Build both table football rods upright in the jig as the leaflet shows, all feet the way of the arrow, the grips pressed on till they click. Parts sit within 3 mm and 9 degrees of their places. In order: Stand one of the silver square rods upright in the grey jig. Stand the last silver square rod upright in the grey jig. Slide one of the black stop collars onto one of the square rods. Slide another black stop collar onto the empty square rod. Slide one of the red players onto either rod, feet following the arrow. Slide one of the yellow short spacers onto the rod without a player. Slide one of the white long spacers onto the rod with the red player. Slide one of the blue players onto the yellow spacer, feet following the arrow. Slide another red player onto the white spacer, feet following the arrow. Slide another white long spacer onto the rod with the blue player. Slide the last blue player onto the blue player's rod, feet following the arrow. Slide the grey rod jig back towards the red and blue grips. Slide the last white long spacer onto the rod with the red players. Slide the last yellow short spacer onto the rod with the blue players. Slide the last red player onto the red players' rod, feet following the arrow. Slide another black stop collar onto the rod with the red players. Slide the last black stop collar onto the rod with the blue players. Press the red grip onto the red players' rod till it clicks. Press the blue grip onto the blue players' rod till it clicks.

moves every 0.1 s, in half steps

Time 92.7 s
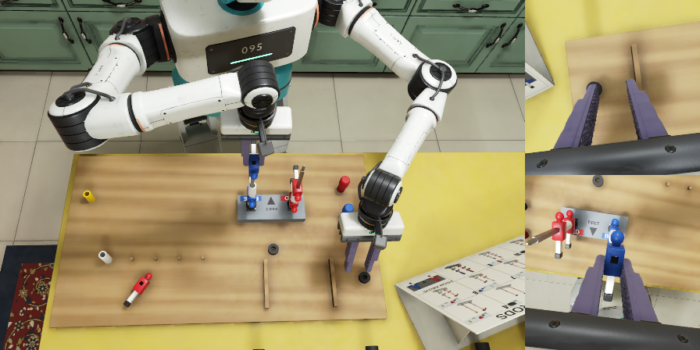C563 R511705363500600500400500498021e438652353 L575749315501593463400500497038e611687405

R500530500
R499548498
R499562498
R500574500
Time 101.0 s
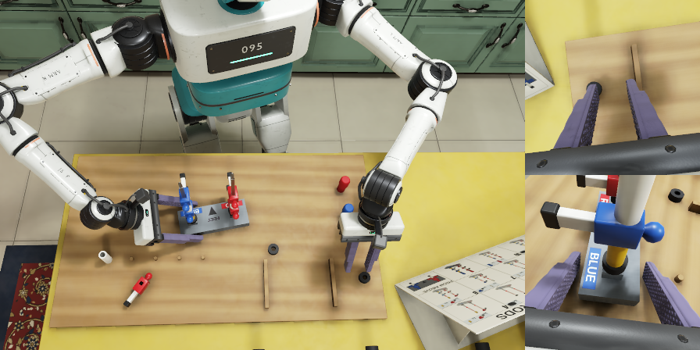C563 R476767349575564516521500402074e378686383 L575749315501593463400500497038e611687405

R500500500500500500460
R499500498500500500460
R502500499500500500490
R519500503500502500490
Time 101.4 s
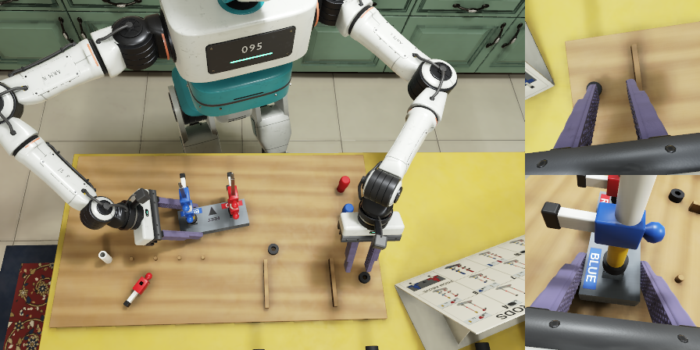C563 R476767349575564516521500402070e378686383 L575749315501593463400500497038e611687405

R541498509500506500490
R555498514500508500500
R559498517500506500500
R556500516499506498500
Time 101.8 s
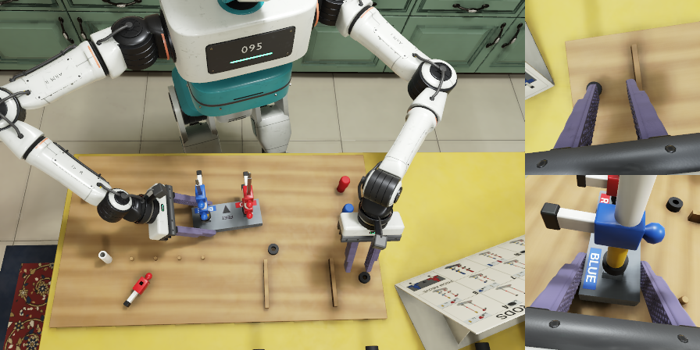C563 R487767352575565512515500401070e380686380 L575749315501593463400500497038e611687405

R556500516499506498500
R557500518499506498500
R559500517499506498500
R557500518499504498500
